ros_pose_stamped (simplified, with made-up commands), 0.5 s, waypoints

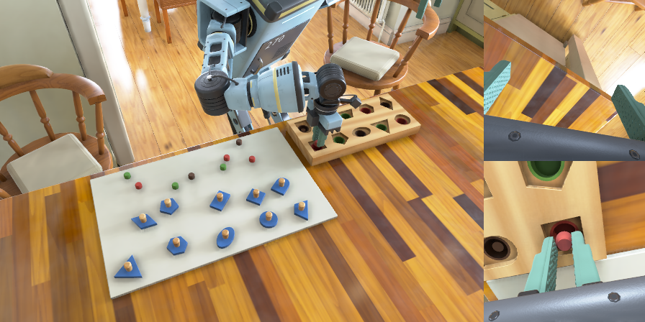R 527 -303 60, 0 0 -100, 93 -37 0, 17. L 487 291 246, 0 0 -100, 0 100 0, 110. Base. Camera 951 -1018 853, -49 46 -74, 69 73 0
right_pose: {position: {x: 0.5272, y: -0.3033, z: 0.0604}, orientation: {x: 0.828, y: 0.560, z: -0.001, w: 0.001}}
right_gripper: {position: 0.0172}
left_pose: {position: {x: 0.4872, y: 0.2911, z: 0.2459}, orientation: {x: 0.000, y: 1.000, z: 0.001, w: 0.002}}
left_gripper: {position: 0.1100}
base: {forward: 0.0000, left: 0.0000, turn_left: 0.000}

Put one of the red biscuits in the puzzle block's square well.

right_pose: {position: {x: 0.5272, y: -0.3037, z: 0.0474}, orientation: {x: 0.832, y: 0.555, z: 0.000, w: 0.002}}
right_gripper: {position: 0.0152}
left_pose: {position: {x: 0.4873, y: 0.2912, z: 0.2458}, orientation: {x: 0.000, y: 1.000, z: 0.000, w: 0.000}}
